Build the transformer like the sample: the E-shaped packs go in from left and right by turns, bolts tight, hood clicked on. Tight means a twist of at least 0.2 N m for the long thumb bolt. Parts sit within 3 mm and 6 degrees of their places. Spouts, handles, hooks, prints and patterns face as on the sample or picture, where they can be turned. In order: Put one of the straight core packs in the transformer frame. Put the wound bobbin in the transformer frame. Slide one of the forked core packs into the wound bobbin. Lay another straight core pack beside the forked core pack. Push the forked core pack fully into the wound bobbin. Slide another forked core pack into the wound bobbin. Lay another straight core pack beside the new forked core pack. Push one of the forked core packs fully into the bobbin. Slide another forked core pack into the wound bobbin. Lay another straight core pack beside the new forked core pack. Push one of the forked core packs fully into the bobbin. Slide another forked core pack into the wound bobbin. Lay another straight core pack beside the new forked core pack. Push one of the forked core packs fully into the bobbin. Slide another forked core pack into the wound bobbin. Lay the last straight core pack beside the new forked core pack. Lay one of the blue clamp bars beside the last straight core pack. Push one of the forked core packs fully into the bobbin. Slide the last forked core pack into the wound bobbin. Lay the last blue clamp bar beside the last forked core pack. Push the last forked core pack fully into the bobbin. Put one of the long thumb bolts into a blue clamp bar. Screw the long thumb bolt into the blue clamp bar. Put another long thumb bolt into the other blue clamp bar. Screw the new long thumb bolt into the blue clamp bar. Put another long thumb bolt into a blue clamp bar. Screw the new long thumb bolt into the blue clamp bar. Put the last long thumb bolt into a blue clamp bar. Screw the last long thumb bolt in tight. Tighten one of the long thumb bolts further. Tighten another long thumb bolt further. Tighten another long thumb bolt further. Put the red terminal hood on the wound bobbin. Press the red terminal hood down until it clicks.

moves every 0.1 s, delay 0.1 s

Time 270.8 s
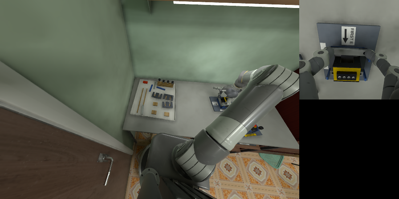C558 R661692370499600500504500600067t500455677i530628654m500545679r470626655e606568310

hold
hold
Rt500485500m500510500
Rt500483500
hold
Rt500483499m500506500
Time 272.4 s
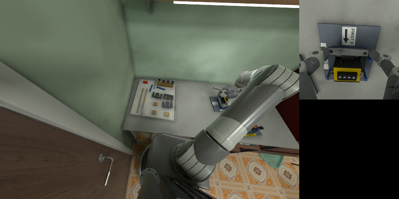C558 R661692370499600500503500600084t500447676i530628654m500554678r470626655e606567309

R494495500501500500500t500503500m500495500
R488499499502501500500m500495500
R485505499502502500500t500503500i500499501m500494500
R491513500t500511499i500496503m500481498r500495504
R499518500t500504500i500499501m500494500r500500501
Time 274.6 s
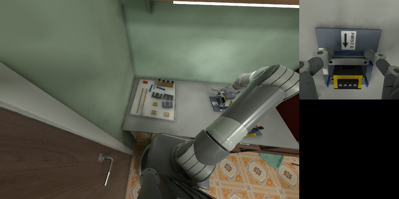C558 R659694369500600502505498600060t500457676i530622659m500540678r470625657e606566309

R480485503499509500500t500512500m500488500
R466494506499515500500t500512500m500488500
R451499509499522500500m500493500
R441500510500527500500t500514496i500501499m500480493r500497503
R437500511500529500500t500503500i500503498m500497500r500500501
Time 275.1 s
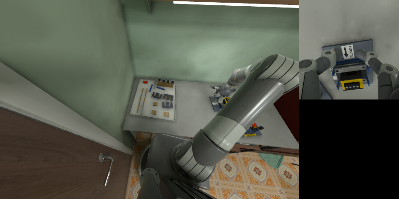C558 R643688372500600502529498596027t500473676i530622659m500524678r470625657e595557310

R436499511499529500500t500507498i500502498m500490497r500499501
R435500511499529501500t500516494i500498501m500478491r500494505
R435500511499529501500t500502500i500501499m500497500r500500499
R436499510499529500500t500496502i500502498m500510504r500505496
R436500511500530500500r500505496
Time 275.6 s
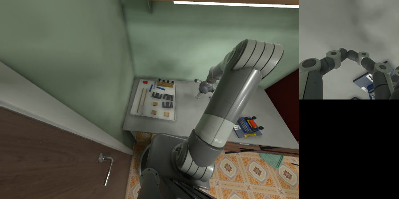C558 R608688378501600501576499565000t500485673i530621659m500505673r470617664e572549317

R436500511500530501500r500505496
R437500510500529501500r500504496
R437500511500529501500e462499504
R437500511499529501500r500503497e462501503
R442500510499527500500r500505496e463503502
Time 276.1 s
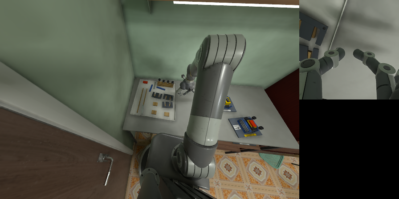C558 R572687384500600501599500513017t500479675i530625657m500519678r470621660e549547320

R449500508500523500500
R464500505500516500500r500503497
R478500504500510501500
R491500503
R498499501500501500500
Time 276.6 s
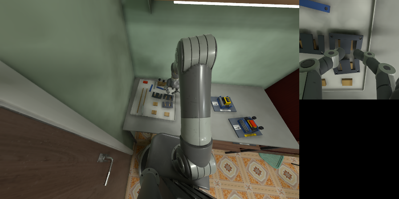C558 R548687388500600500597500475017t500479675i530625657m500519678r470625657e533548321

hold
R500500499
R501502499
R501506499
R500512499
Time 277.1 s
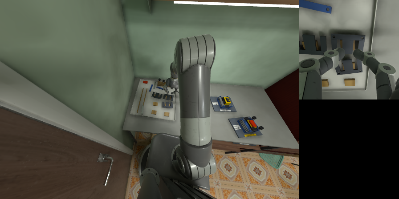C558 R547688388500600500597500474017t500479675i530625657m500519678r470625657e533548321

R499521498
R500526498
R501521499
R500514499
R500507500
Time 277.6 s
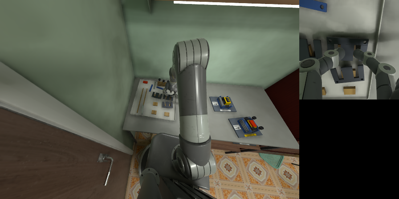C558 R547698388500600499597500474017t500479675i530625657m500519678r470625657e533554326

R501502502501500500500
hold
hold
hold
Rt500504500m500496500
hold
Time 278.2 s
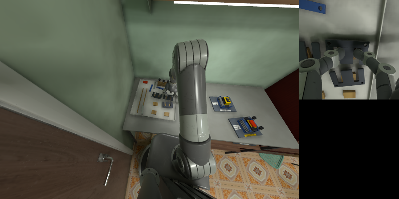C558 R547700388500600500597500474017t500479675i530625657m500519678r470625657e533555327

Rm500495500
Rt500504500m500495500
Rt500499500m500495500
Rm500495500
Rt500503499i500499501m500495498r500499501
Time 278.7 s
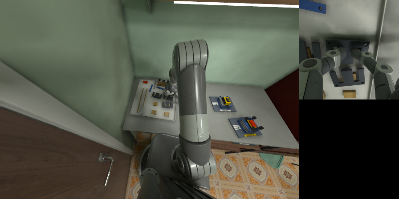C558 R547700388500600500597500474009t500482676i530625657m500514678r470625657e533554327

Rt500508497i500494505m500490495r500493506
Rt500512496i500493506m500485493
Ri500492506r500492506
Ri500492506r500492506
Ri500492506m500484493r500492506
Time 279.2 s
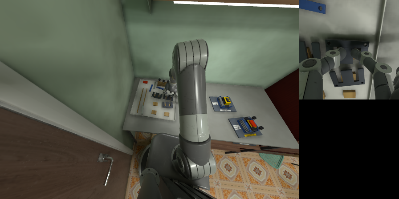C558 R547700388500600500597500474009t500482676i530618662m500513678r470618662e533554327

Ri500492505r500492505
Ri500492505r500492505
Ri500492505r500492505
Ri500492505r500492505
R500499500i500492505r500492505
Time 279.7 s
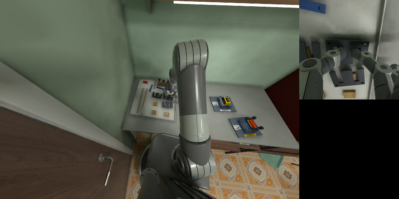C558 R547700388500600500597500474009t500482676i530606670m500513678r470606670e533554327

R500496500i500491504r500493504
R500495500
hold
hold
hold
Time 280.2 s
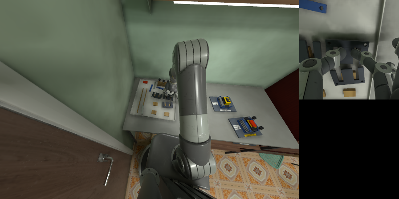C558 R547699388500600500597500474009t500482676i530595676m500513678r470597676e533554326

R500496500
R500492500
R501485500
R502479500500501500500
R505473499500502500500
R509471498500502501500
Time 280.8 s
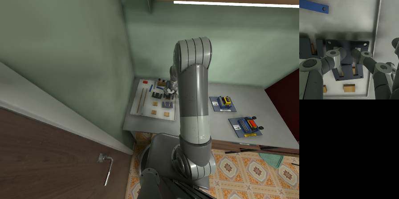C558 R548693388500600500597500474009t500482676i530595676m500513678r470597676e533550323

R514474498500503501500
R519479497499505500500
R525485497499507500500
R530490496500508500500
R538494495500510500500
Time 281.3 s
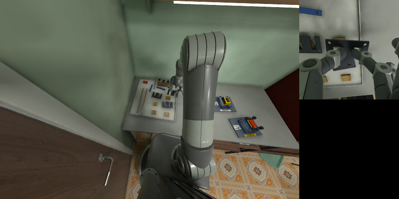C558 R557680387500600500594501466009t500482676i530595676m500513678r470597676e536544317

R545497494500511500500
R551499493499513500500
R557500491499515500500
R562500491500516500500
R564500491500517499500
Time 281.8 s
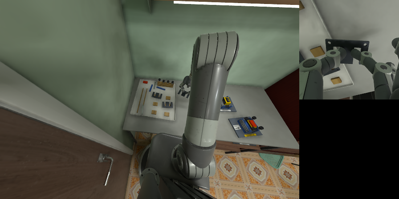C558 R583679383499600500583500445009t500482676i530595676m500513678r470597676e546545318

R564499491500517499500
R564499491500517500500
R565499491501517500500
R565500490501517499500
R564500490500517499500
